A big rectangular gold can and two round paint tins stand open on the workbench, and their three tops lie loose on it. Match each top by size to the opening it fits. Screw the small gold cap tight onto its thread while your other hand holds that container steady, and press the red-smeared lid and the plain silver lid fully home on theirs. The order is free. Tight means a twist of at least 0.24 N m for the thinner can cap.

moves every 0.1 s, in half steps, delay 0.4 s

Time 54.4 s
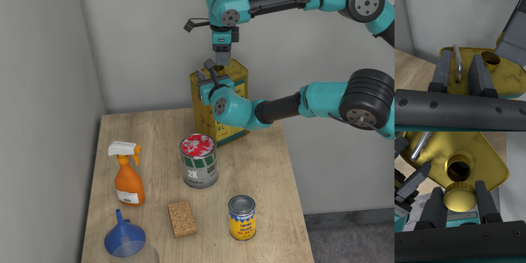C540 R502743616500600500510500599042 L488749605466507594594500535028

hold
hold
hold
hold
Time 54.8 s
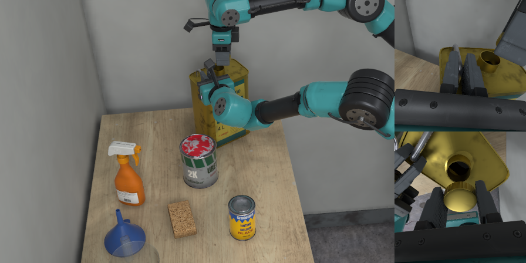C540 R502743616500600500510500599042 L488749605465507594594500535009

R486512503
R472524505
R476532505
R490528504
R498524502
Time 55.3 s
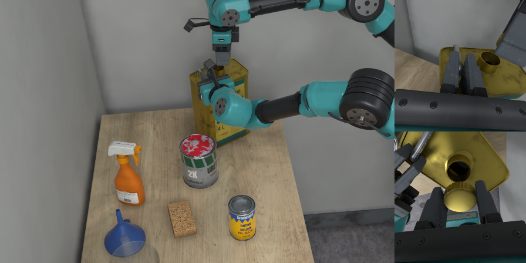C540 R502743616500600500510500599042 L488749605465507593594499535009

R500518500
R500514500
R500512500
hold
